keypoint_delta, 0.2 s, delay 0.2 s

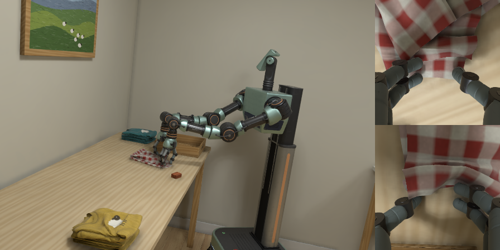R -86 629 2137, -2 100 0, -100 -2 7, 41, tips 0 -30 145, 12 29 146, -12 28 147. L -42 619 1952, -4 100 1, 72 2 70, 39, tips 0 28 146, 12 -27 147, -12 -28 147. Base. Camera 646, 2 19 98, 99 -12 0

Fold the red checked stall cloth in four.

R500501500496499500505500500i500499501m500500500 L499505500498499496505500503t500500500i500499500m500500500 B500500500
